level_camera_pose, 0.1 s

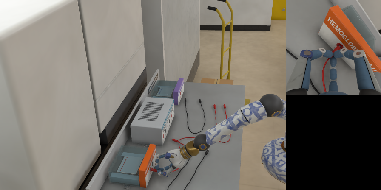R -9 1064 1267, -80 59 4, -4 -11 99, 5, tips 0 -11 134, 8 5 133, -10 5 134. Base. Camera 1109, -3 47 88, 100 7 0
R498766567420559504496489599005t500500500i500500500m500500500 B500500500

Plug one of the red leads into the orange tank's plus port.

R497766567420559504496489599005t500518484i478487477m523487475
